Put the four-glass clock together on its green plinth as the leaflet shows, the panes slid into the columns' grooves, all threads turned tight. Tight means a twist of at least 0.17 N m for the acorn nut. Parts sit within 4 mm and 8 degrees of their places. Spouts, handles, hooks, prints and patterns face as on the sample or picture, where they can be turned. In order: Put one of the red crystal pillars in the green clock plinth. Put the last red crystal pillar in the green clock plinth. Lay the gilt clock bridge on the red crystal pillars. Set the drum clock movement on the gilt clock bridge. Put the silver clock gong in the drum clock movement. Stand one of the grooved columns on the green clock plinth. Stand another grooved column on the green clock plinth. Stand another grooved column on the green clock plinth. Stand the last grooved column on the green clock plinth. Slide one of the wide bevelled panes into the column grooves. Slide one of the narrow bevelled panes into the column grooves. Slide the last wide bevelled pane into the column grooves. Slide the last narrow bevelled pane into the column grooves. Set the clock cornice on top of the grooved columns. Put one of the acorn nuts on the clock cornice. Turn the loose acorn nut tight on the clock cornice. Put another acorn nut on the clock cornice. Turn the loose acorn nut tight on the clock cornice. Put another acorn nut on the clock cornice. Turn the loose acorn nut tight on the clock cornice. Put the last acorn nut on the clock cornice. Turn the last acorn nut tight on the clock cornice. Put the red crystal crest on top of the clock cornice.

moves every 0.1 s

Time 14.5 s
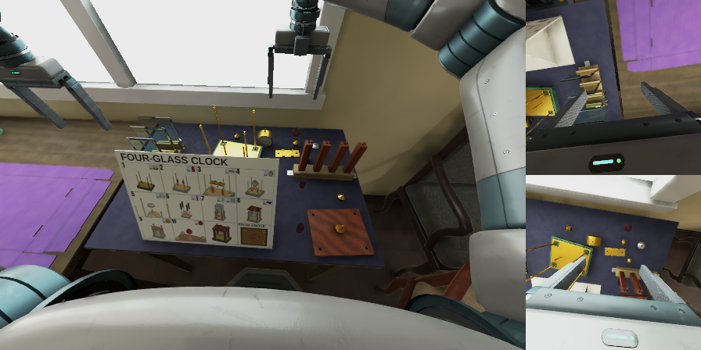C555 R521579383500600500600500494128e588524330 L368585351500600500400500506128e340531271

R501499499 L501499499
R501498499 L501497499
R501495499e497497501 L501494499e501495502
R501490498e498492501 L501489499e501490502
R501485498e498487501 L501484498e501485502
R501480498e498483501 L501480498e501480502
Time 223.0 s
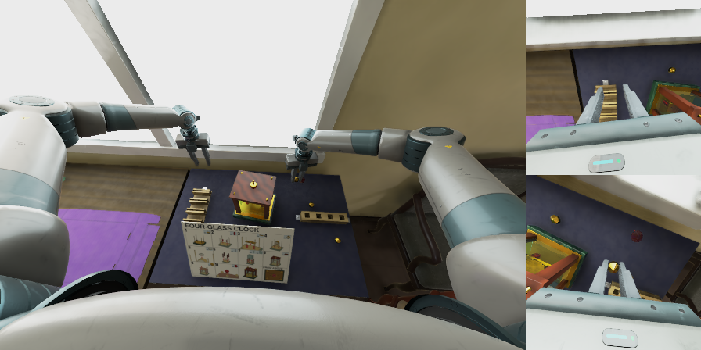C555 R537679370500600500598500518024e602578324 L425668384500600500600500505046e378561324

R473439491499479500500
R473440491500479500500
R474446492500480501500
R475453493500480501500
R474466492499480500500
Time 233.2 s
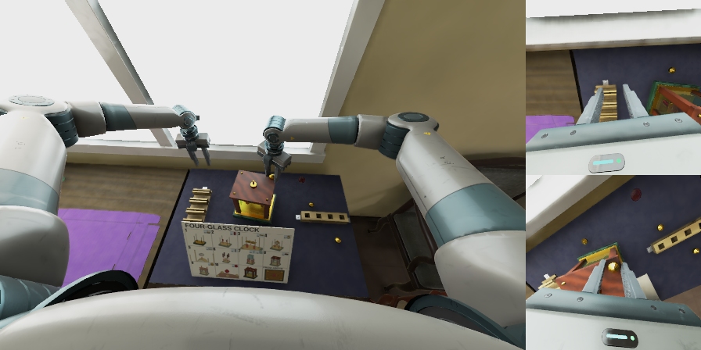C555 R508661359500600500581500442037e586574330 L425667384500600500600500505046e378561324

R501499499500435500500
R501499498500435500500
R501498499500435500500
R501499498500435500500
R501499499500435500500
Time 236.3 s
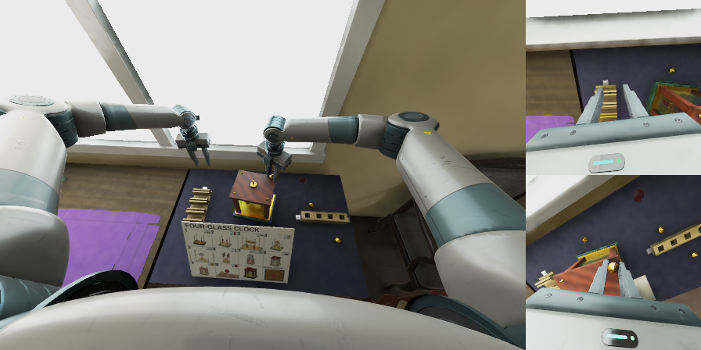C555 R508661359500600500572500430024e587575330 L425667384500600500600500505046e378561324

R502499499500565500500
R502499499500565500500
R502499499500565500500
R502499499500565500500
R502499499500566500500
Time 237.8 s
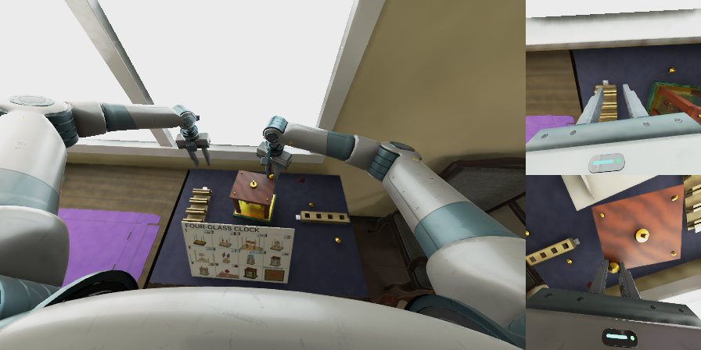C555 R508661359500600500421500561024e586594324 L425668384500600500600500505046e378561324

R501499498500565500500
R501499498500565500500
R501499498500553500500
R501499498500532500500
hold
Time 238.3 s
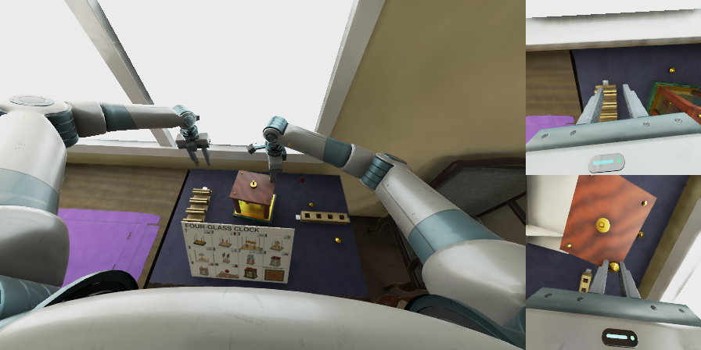C555 R508661359500600500494500600024e584601320 L425668384500600500600500505046e378561324

hold
hold
hold
R501499499500477500513
R501499499500455500500
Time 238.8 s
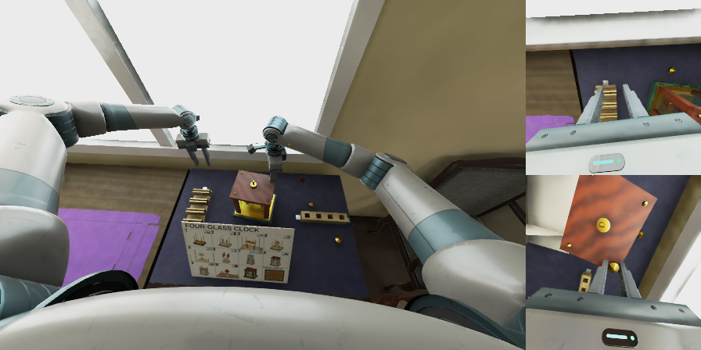C555 R508661359500600500483500598037e584601321 L425668384500600500600500505046e378561324

R501499499500440500500
R501498499500436500500
R501499499500435501500
R501499499500435501500
R502499499500435500500
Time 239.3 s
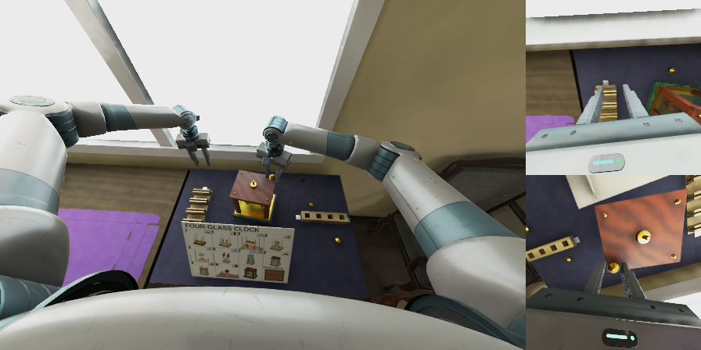C555 R508661359500600500408500540037e586593324 L425668384500600500600500505046e378561324

R501499498500435500500
R501498499500435500500
R501498499500435500500
R501498499500435501500
R501499498500435500500
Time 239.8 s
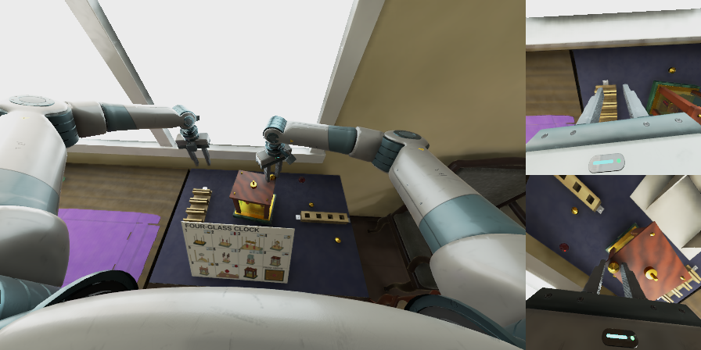C555 R508661359500600500418500443037e587585327 L425668384500600500600500505046e378561324

R501499498500435500500
R500499499500435500500
R500499499500435500500
R501499499499435500500
R501499499500435500500
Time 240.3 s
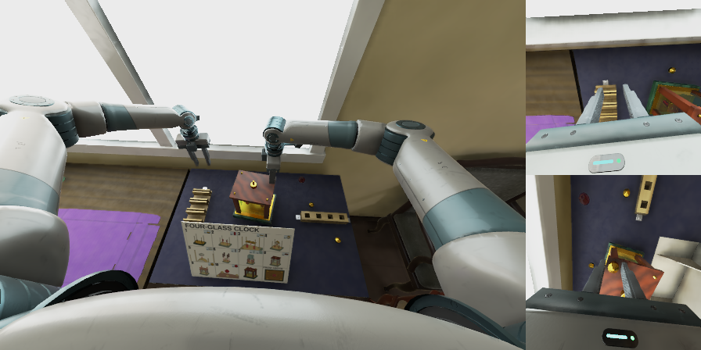C555 R508661359500600500504500400037e587579329 L425668384500600500600500505046e378561324

R501499498500435500500
R501499499500435500500
R501498499500435500500
R501499499499435500500
R501499499499435500500
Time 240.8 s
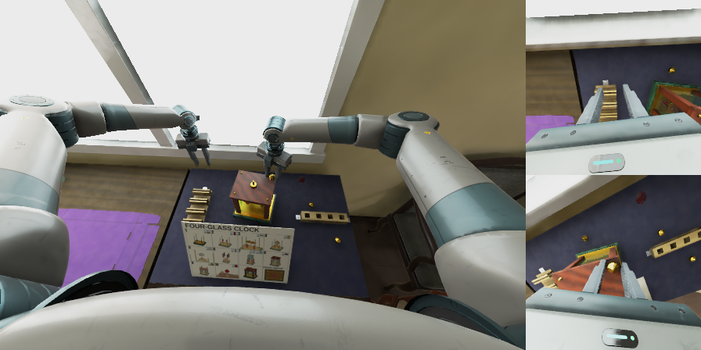C555 R508661359500600500587500450037e586574330 L425668384500600500600500505046e378561324

R501499499500435500500
R501499498500436500500
R501498499500435500500
R501499499500435500500
R501499499500435500500
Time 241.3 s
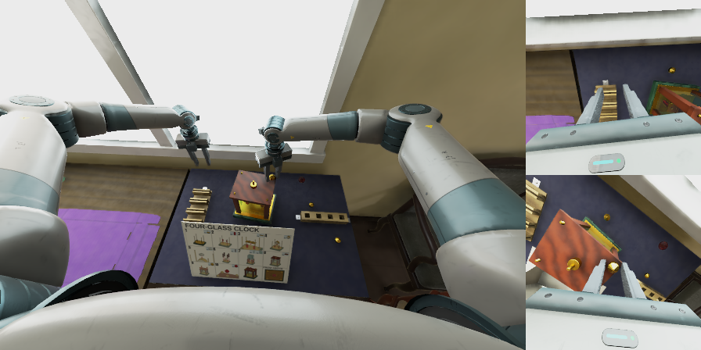C555 R508661359500600500589500547037e585570332 L425668384500600500600500505046e378561324

R501499498500439500500
R501499499500458500500
R501499499500479500500
hold
hold
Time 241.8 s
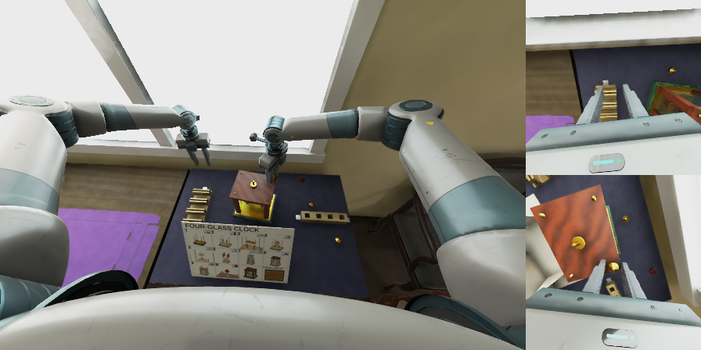C555 R508661359500600500557500582037e585568332 L425668384500600500600500505046e378561324

hold
R501499498500522500463
R501499498500545500500
R501499499500560500500
R501499499500564500500e500506499
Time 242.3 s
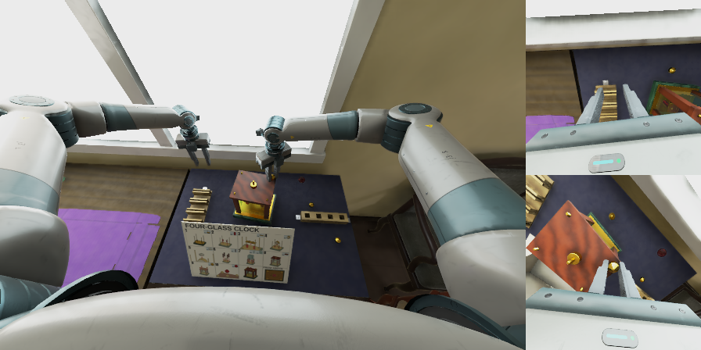C555 R508661359500600500591500542024e585570332 L425668384500600500600500505046e378561324

R501499499500565500500
R501499499500565500500
R501499499500565500500
R501499499500565500500
R502499499500565500500
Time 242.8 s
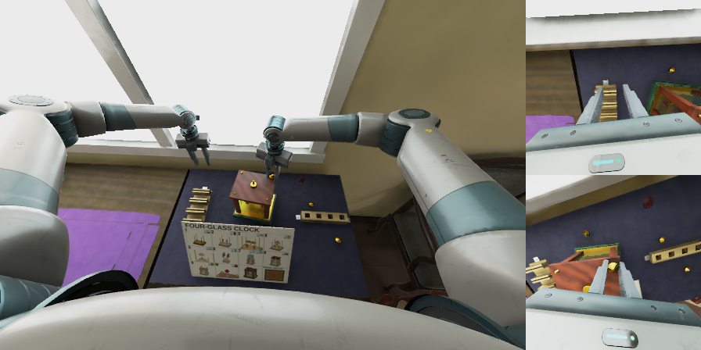C555 R508661359500600500584500446024e586573331 L425667384500600500600500505046e378561324

R502499499500565500500
R502499499500565500500
R502499499500565500500
R502499499500565500500
R502500499500565500500
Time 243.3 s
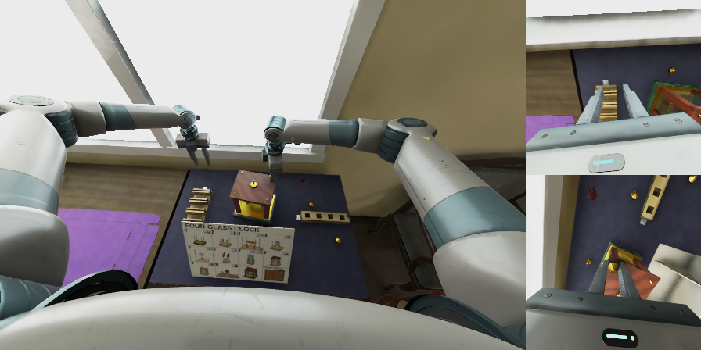C555 R508661359500600500499500400024e587578329 L425667384500600500600500505046e378561324

R502499499500565500500
R502499499500566500500
R502499498500566500500
R502499498500565500500
R502499498500565500500
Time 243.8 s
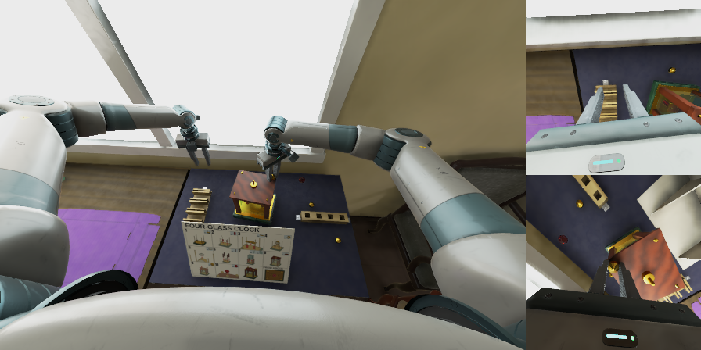C555 R508661359500600500415500448024e588584327 L425667384500600500600500505046e378561324

R502500498500565500500
R502499498500565500500
R501499498500565500500
R501499498500565500500
R501499498500562500500
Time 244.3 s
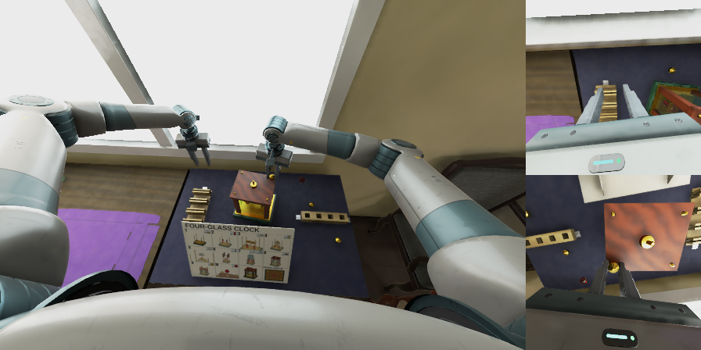C555 R508661359500600500410500544024e587591325 L425667384500600500600500505046e378561324

R501499498500550500500
R501499498500536500500
R501499498500526500500
R501499498500523500500
R501499498500522500500
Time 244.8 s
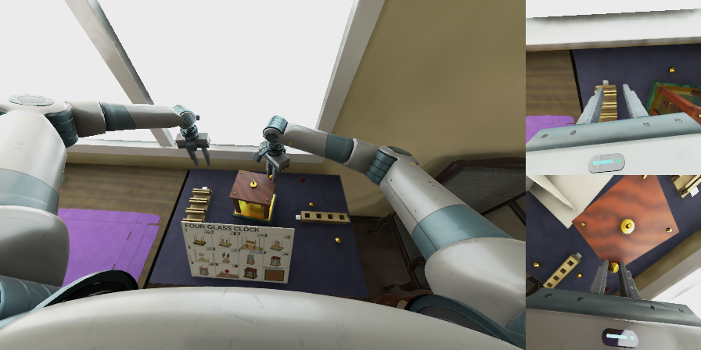C555 R508661359500600500445500583024e586596323 L425667384500600500600500505046e378561324

R501499498500524500500
R501499498500536500500e497507497
R501499498500546500500
R501499498500538500500
hold
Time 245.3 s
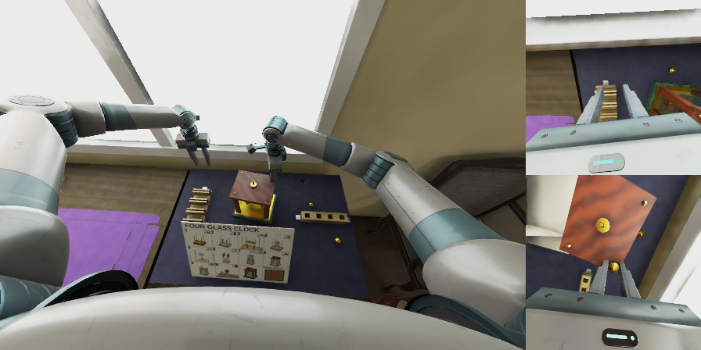C555 R508661359500600500495500600024e584600321 L425668384500600500600500505046e378561324

hold
hold
hold
R501499499500477500513
R501499499500455500500
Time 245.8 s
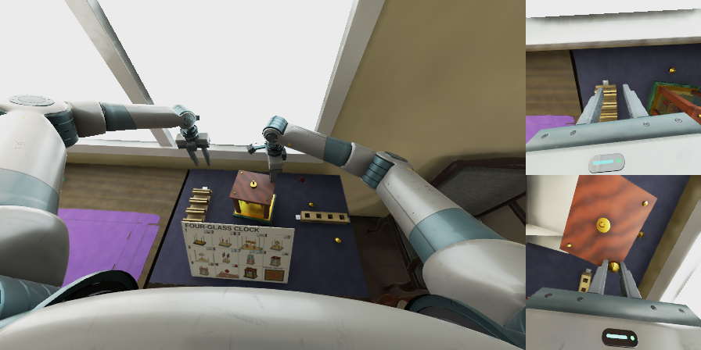C555 R508661359500600500483500598037e584600321 L425667384500600500600500505046e378561324

R501499499500440500500
R501499499500436500500
R501499499500435500500
R501499499499435501500
R501499499499435501500
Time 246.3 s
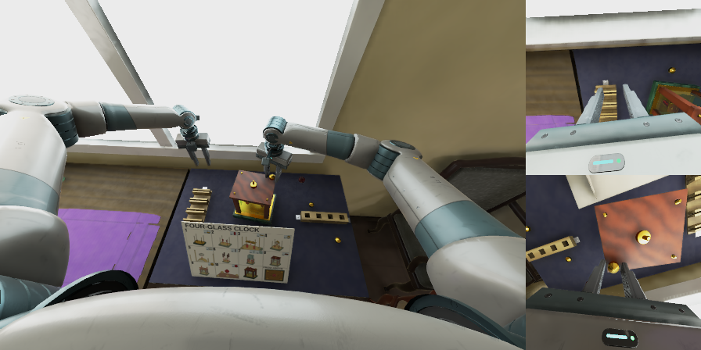C555 R508661359500600500408500540037e586592325 L425668384500600500600500505046e378561324

R501499499500435500500
R501499498500435500500
R501499498500435500500
R501499499500435501500
R501498499500435501500
